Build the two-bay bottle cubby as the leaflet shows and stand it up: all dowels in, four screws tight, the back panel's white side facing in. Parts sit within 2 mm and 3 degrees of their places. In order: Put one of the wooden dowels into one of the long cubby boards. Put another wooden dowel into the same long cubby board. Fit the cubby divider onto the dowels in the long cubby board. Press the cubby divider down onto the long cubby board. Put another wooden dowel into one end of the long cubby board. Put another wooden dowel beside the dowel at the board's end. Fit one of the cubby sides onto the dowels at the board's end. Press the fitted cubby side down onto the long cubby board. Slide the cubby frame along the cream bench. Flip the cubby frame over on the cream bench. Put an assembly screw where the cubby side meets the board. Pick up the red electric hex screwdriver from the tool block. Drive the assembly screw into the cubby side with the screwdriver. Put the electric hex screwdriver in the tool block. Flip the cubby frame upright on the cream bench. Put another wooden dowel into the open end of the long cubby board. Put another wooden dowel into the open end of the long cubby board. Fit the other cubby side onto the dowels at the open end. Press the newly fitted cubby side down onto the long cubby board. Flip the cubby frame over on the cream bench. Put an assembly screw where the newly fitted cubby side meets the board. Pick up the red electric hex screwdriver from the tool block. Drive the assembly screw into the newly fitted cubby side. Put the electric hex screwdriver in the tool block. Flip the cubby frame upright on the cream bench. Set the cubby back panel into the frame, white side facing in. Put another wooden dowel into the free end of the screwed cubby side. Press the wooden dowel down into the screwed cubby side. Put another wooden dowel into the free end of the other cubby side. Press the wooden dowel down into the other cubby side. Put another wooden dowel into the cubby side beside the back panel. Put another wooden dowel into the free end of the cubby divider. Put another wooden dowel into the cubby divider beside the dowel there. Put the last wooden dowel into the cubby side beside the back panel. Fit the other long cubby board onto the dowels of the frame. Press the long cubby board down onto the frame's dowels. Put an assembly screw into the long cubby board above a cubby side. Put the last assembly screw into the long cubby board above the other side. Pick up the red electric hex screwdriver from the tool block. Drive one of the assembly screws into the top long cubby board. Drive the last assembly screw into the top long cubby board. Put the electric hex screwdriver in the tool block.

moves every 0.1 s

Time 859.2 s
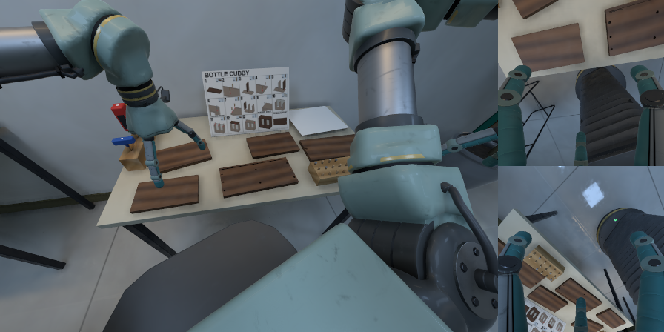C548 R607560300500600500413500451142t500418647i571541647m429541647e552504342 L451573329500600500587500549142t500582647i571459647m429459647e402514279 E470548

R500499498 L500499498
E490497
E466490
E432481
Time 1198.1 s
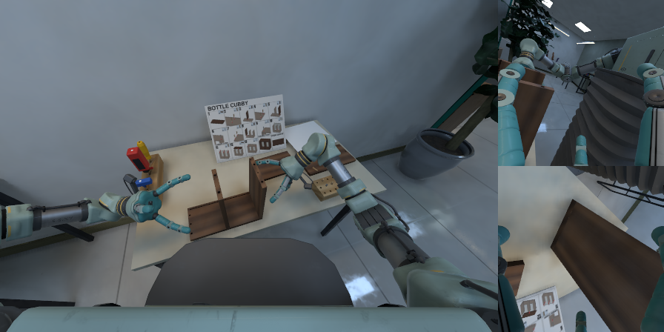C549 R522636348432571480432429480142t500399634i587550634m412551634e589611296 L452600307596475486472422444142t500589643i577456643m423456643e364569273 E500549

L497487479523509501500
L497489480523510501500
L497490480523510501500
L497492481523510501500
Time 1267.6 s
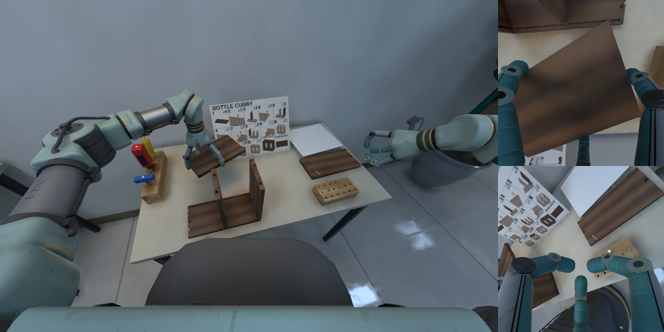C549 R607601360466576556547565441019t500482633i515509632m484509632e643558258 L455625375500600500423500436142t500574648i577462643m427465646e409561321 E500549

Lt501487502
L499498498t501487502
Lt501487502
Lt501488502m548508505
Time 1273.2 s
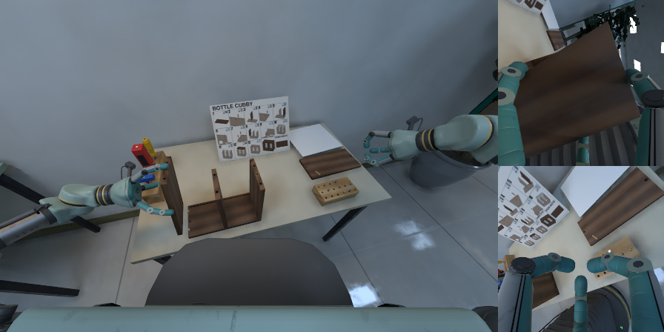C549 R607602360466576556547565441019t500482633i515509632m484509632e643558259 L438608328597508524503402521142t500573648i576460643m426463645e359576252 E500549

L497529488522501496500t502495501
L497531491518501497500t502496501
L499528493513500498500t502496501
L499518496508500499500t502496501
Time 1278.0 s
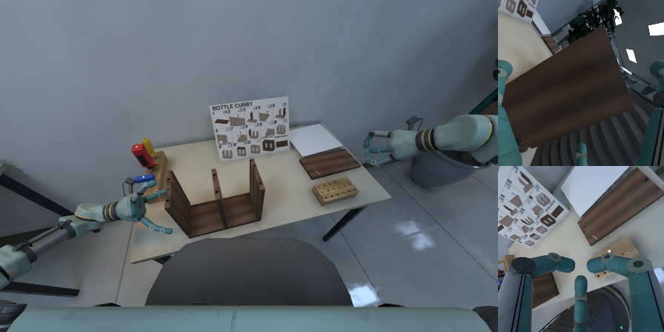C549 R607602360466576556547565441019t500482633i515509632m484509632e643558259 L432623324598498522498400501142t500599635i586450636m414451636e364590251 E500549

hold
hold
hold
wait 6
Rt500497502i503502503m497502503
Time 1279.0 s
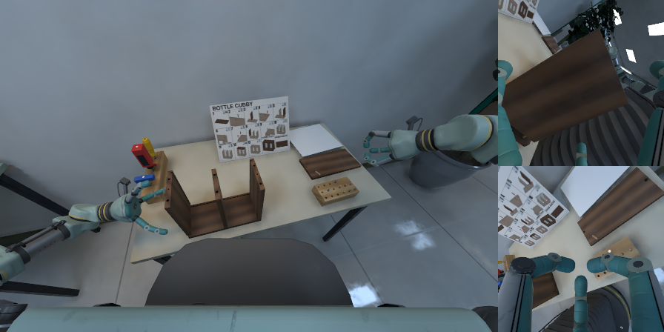C549 R607602360466576556547565441019t500482633i515509632m484509632e643558259 L430622324598498521498400501142t500599635i586450636m414451636e364589250 E500549

Rt500477510i519511511m481511511
Rt500444511i549528513m451528513
Rt500428500i569540498m431540498
Rt500432484i561535485m439535485
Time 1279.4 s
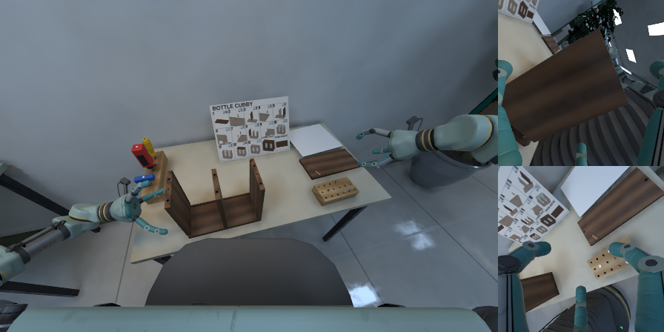C549 R607602360466576556547565441119t500432645i558534648m442534647e643558259 L430622324598498521498400501142t500599635i586450636m414451636e364589250 E500549

Rt500459482i538522481m463522481
Ri516509488
hold
hold
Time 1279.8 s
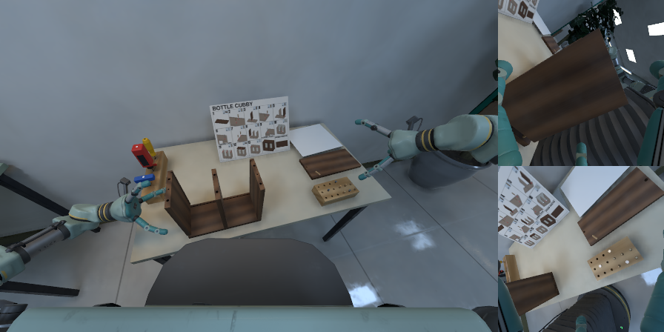C549 R607602360466576556547565441142t500391628i595555629m406555629e643558259 L430622324598498521498400501142t500599635i586450636m414451636e364589250 E500549

R499486494t500508506i493496505m508495506 L493489497498500505500t500492506i492505506m507503506
R498472489499501500500t500512509i489493508m511493508 L486480496497501510500t500488509i489507509m511506509
R495459483498502500500i489494508m511493509 L481472496495502515500t500488508i489507508m511506508
R491455480497503501500t500512509i490494507m509494507 L483470496494503518500t500489506i489506506m513507506
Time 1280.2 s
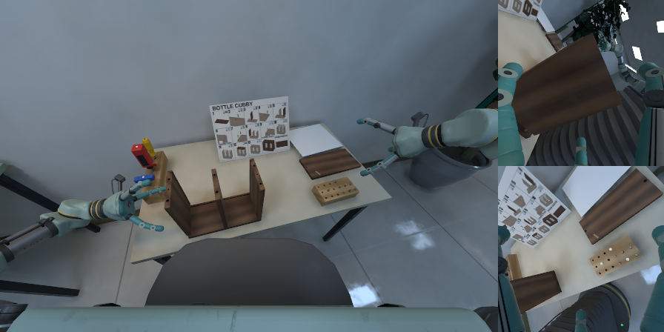C549 R606596358466576555547565440142t500401635i586550636m415549636e643556257 L426618323598506521506400504142t500588643i577456643m423456643e360581249 E500549

R483457479497503501500t500511508i490495508m511494509 L487470498493503520500t500490504i489506504m513507504
R476461480496504501500t500510507i489494508m512493508 L491471500493503521500t500492502i491505502
R468467480495505501500t500510506i490494507m512493506 L495473502493503521500t500494501i489506501m510506501
R463472480494506501500t500509504i489493504m513493503 L499475503493503522500t500496500i489506500m510506500
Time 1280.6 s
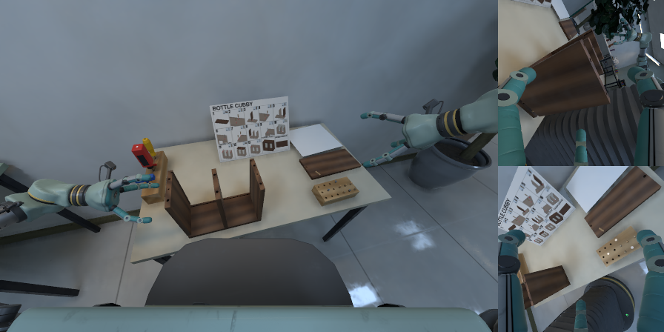C549 R600583352468578554544563435142t500413644i575543644m427542645e644553257 L423610323594529516528404511135t500577647i564463647m436463647e356566250 E500549

R459477481494506501500t500508502i489494502m509495501 L502478504492503522500t500495500i490506500m510506500
R457482482494506501500t500506501i490494501m511494500 L504479504492503523500t500491500i490506500m509506500
R456486483494506501500t500505500i489494500m510494500 L506481504493503523500t500491500i490506500m510506500
R454489484494506501500t500506500i490494500m511494500 L508482505493502523500t500491499i490506500m510506500
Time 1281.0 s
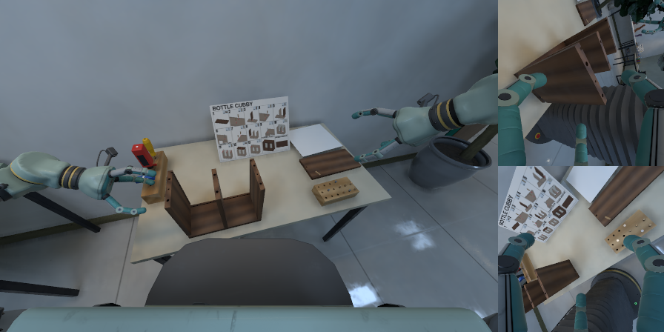C549 R587577347471581551538558429128t500423647i561535647m441534646e643553262 L424605324585552509550415517109t500568647i552470647m448470647e356561252 E500549

R450491484494507501500t500510500i490494500m511494500 L509484506493502522500t500492499i490506500m510505500
R447493484493507501500t500510500i490494500m511494500 L510485507493501522500t500491500i490506500m510506500
R447495484493507501500t500510500i490494500m511494500 L511487507494501523500t500491500i490506500m510506500
R449497485494507501500t500509500i490494500m511494500 L512488507494501523500t500490500i496502500m504503500
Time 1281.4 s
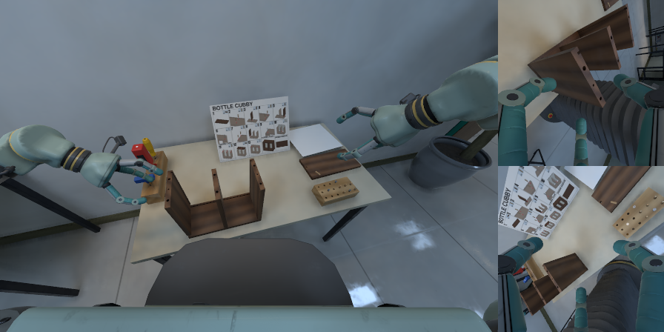C549 R571575342473584547532554422101t500435647i549528647m454527646e638552275 L427601326570571503569431521084t500557647i540477647m460477647e358565260 E500549

R448499485494507501500t500509500i490494500m510494500 L513489507494502523500t500490500i496502500m505502500
R446500485494507501500t500509500i490494500m504497500 L514490507494502523500t500491500i497502500m503502500
R445500485494507501500t500510500i495497500m504497500 L514491507494502523500t500489500
R446501486494507501500t500510500i496498500m503498500 L514492507494501523500t500491499i487508497m513508497
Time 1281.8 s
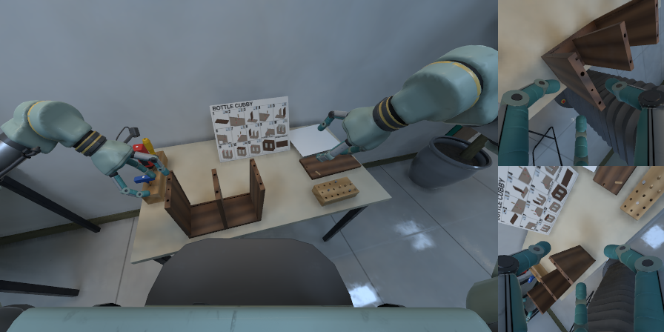C549 R554575338476587543525549416078t500446647i538522647m462522647e629551290 L430599328550586496584452523069t500545647i536480647m464480647e363566274 E500549

R447503486494507501500t500510500i496498500 L514493506494501523500t500498500i499500500m501500500
R446503486494508501500t500503500i499499500m501499500 L515495506494501523500t500493499i492504498m508504498
R445505486494508500500t500510499i485492497m514492497 L514497505494501523500t500499500i505497501m495497501
R444505486494508500500t500503500i499499500m501499500 L513499505495501523500
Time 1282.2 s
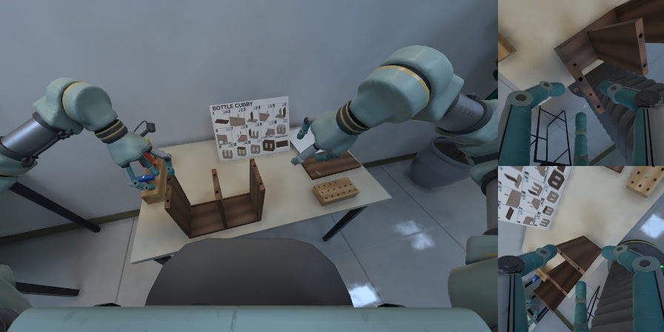C549 R537577334479589539517543412066t500455647i534519646m466519646e615548305 L434598330528596490594476525055t500538646i529483645m471483646e371563288 E500549

R445506487494508500500t500505500 L510502503495501521500
R447506488494507500500 L508503502496501519500
R446507487494508500500 L505503500497501513500
R444508487494508500500i501501500m499501500 L503501500499501508500
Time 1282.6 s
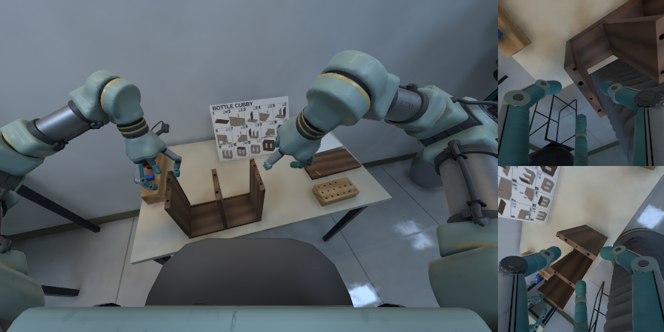C549 R520579330482592535510537408063t500460647i534519647m466519646e597546318 L436599331507599485597497524063t500539646i534480646m466481647e378558298 E500549

R445508487495508500500
R447508488495507500500
R447508488495508500500
R445509488495508500500e437498512
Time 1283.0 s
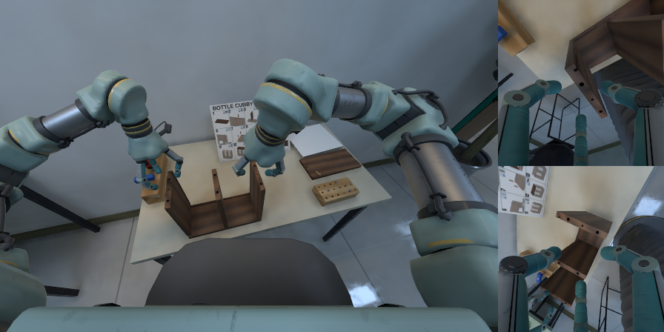C549 R503582327485594531502531405064t500460647i535520647m466520646e577546326 L436599331504599485597500524063t500539646i534480646m466480647e379557300 E500549

R446510488495508500500e442496509
R449510489496508500500
R450510489496507500500
R449510488495508500500 L502498498
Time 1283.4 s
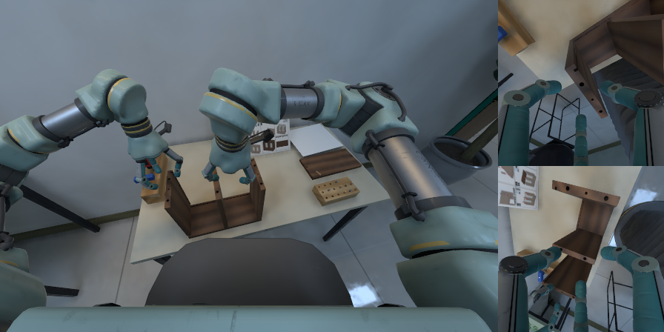C549 R487585324488596527493526404064t500460647i535520647m466520646e559544328 L436599331504599485597500524063t500539646i534480646m466480647e379557300 E500549

R448511488495508500500
R448511489495508499500e445503495
R451512490496507499500e450500493
R453511490496507499500e452501491
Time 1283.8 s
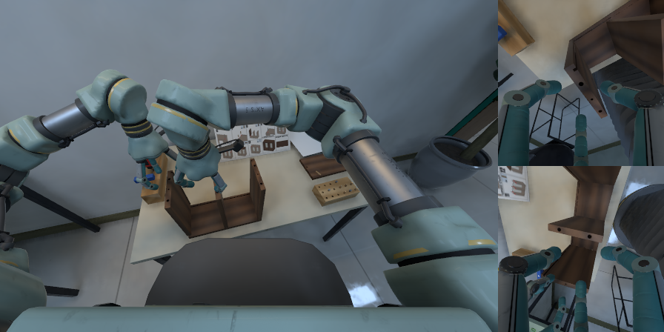C549 R470589321492597522485521403064t500460647i535520647m466520646e541545327 L436599331504599485597500524063t500539646i534480646m466480647e379557300 E500549

R455512490497507500500e453502489
R454512490497507500500e456502488
R455513491497507500500e456503486
R457513491496507500500
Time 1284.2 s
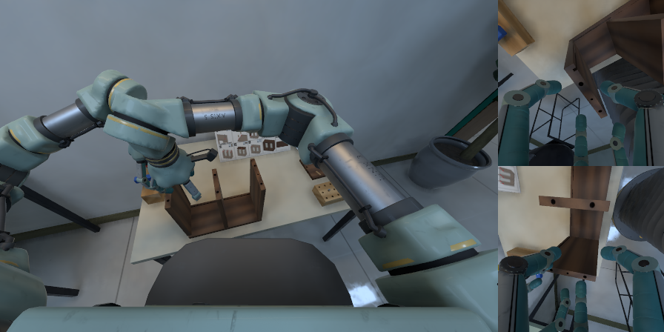C549 R455594318494598519478517404064t500460647i535520647m466520646e526545324 L437599331504599485597500524063t500539646i534480646m466480647e379557300 E500549

R462515491497506499500
R468514493497505499500
R479510495
R489505497499502500500
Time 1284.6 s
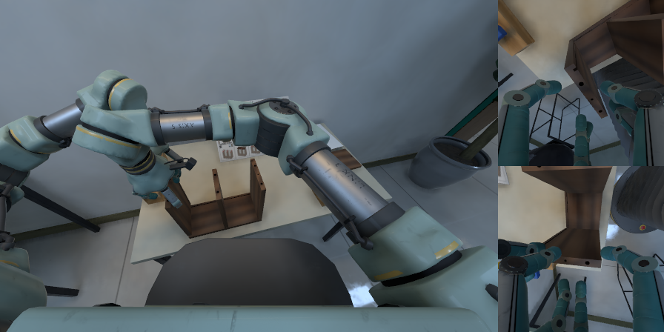C549 R445599316497599515473514405064t500460647i535520647m466520646e515547319 L437599331504599485597500524063t500539646i534480646m466480647e380557300 E500549

R497501498
hold
hold
hold
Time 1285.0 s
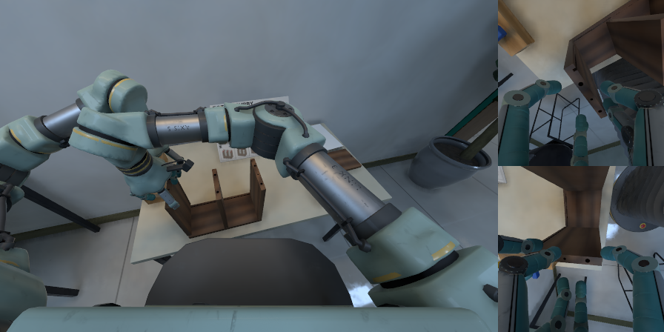C549 R443599316497599515472514405064t500460647i535520647m466520646e514548319 L437599331504599485597500524063t500539646i534480646m466480647e380557300 E500549

hold
hold
R502498499
R503498499 L502499499
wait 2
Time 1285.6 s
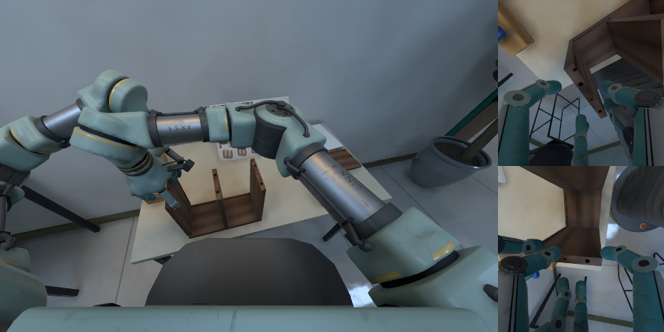C549 R444599316497599515472514405064t500460647i535520647m466520646e515548319 L437599331504599485597500524063t500539646i534480646m466480647e380557300 E500549

R502499499
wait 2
R501508498 L501508498
R500519498501500501500 L501519499
R500533498e500520500 L501533499
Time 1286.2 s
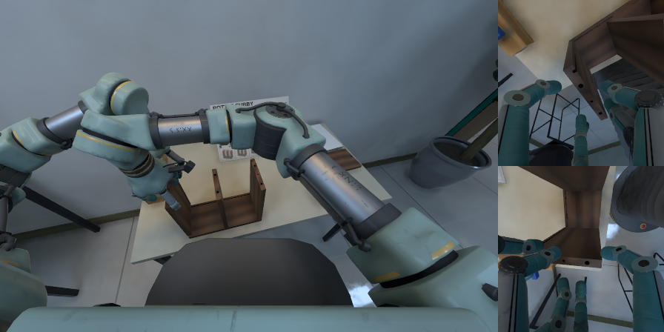C549 R444601316496599516472514405064t500460647i535520647m466520646e515549319 L437601331504599485597500524063t500539646i534480646m466480647e380558300 E500549

R500543499e502526500 L501543500500500500500
R501552499e502531499 L501552499
R501555499 L501555499
R501550499 L502550498
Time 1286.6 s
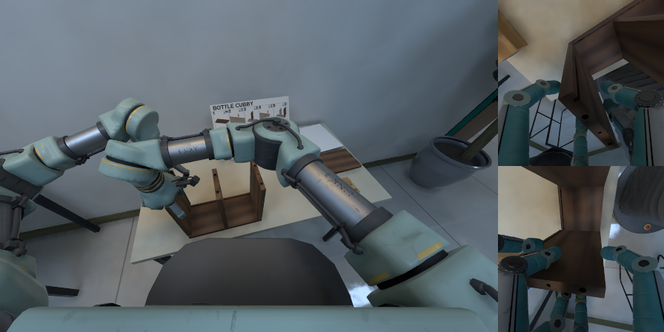C549 R444616316496599516472514405064t500460647i535520647m466520646e515558319 L437616331504599484597500524063t500539646i534480646m466480647e380567298 E500549

R501541499 L502541498
R501531498 L501531498
R501524498 L501524499
R501520498 L501519499
